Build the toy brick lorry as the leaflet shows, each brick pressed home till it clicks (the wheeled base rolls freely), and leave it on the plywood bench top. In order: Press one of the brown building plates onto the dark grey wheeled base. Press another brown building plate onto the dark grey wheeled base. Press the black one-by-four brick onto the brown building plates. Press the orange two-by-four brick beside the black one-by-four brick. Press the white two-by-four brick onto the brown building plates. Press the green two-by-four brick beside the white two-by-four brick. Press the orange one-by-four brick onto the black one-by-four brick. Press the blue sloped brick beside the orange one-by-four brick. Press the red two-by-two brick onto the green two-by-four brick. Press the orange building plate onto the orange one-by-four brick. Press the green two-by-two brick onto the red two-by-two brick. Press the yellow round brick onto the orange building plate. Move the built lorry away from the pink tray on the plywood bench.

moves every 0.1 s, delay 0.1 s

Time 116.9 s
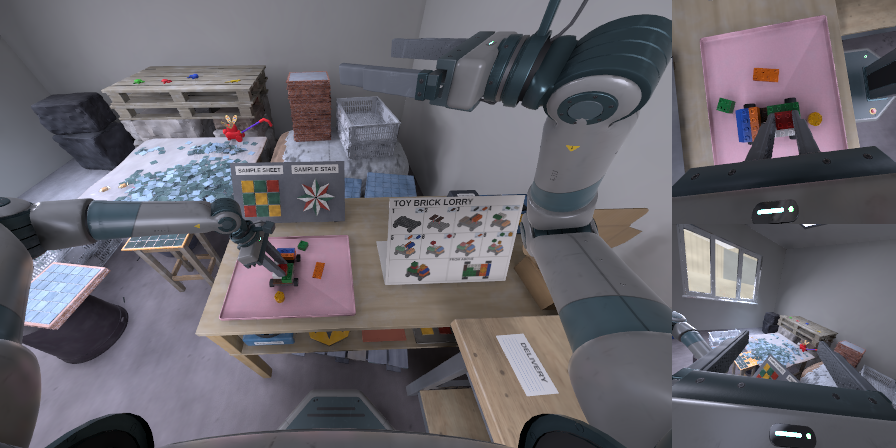C547 R512520357424507564564491577128e609585323 L456659347535594502503500400030e362567307 E500547

hold
L500499499500500500510
hold
hold
L501496499
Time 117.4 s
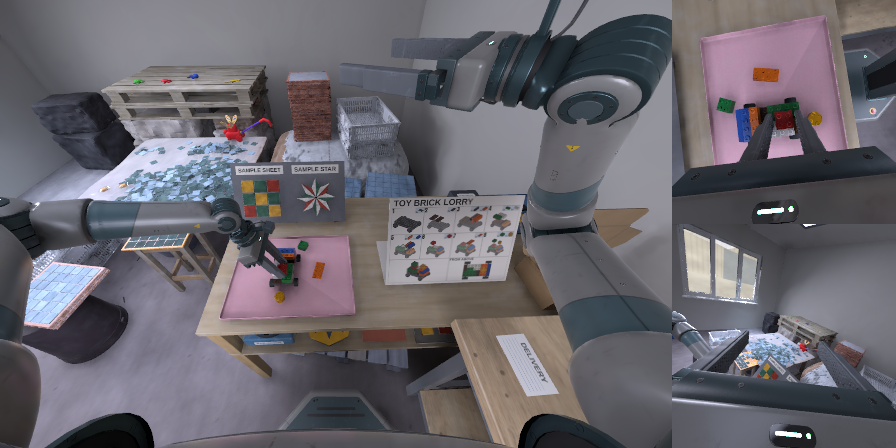C547 R512520357424507564564491577128e609585323 L456659347535594501503500400040e362567307 E500547

L501492498
L505482499500501500500
L510474501500502501506
L524477506500504501500
L540488511500507502516
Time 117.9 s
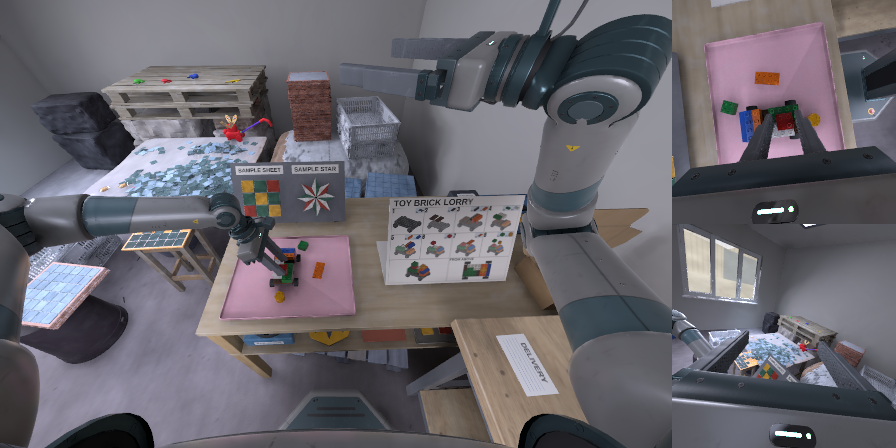C547 R512520357424507564564491577128e610585323 L457654347535594501502500400042e362565308 E500547

L550502514500510502500e547503540
L553512515500512502511e553508540
L547522512500512502500e550514533
L540528509501510501511e544518525
L527529506501507500500e532521515
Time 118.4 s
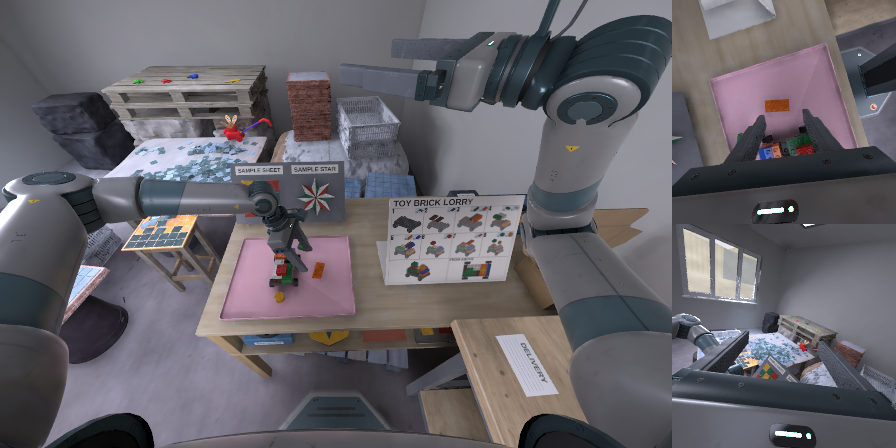C547 R512520357424507564564492577128e609585323 L477655353532595495487499401069e381566323 E500547

L514525503e519518507
L505518501
L501512499
L499506499
L499503499
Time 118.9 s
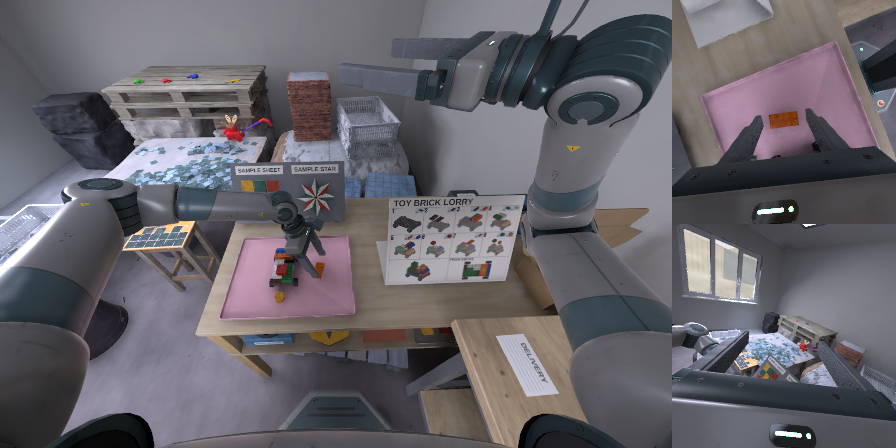C547 R512520357424507564564491577128e609584323 L484665355532595494481500402079e390573327 E500547

hold
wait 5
L499499499
hold
hold
hold
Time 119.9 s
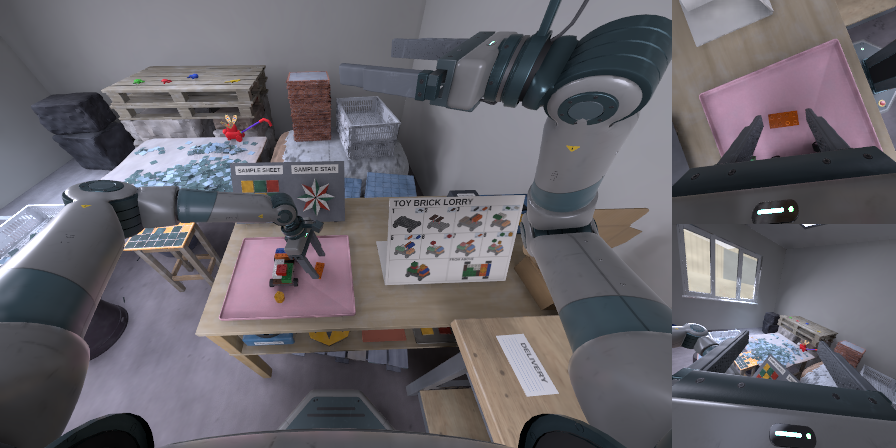C547 R512520357424507564564491577128e609585323 L484666355532595494481500402079e389573327 E500547

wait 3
L501502500
L502505501
L502511501
L502516501
L501517500
L501514500
